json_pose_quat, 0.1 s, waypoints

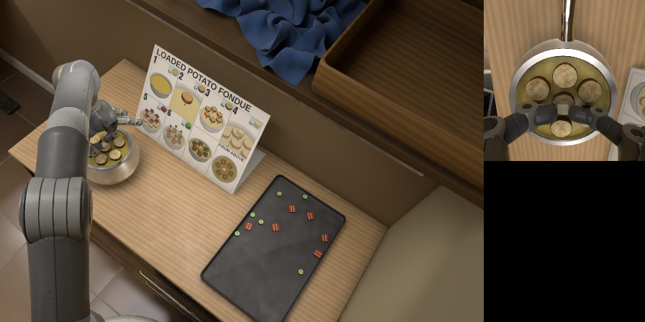R 403 550 916, 0 0 -100, 96 29 0, 13, tips 0 -21 158, 30 115 165, 0 15 160, -30 118 163. Base. Camera 285 -141 1923, 36 35 -87, 79 -61 8
{"arm": {"position": [0.403, 0.550, 0.916], "rotation": [0.002, 0.596, 0.803, 0.001], "gripper": 0.013, "thumb": [0.000, -0.021, 0.158], "index": [0.030, 0.115, 0.165], "middle": [0.000, 0.015, 0.160], "ring": [-0.030, 0.118, 0.163]}, "base": [0.000, 0.000, 0.000]}

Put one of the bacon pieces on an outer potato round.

{"arm": {"position": [0.405, 0.546, 0.929], "rotation": [0.001, 0.597, 0.802, 0.001], "gripper": 0.014, "thumb": [0.000, -0.020, 0.158], "index": [0.030, 0.124, 0.158], "middle": [0.000, 0.017, 0.160], "ring": [-0.030, 0.123, 0.158]}, "base": [0.001, 0.000, 0.000]}
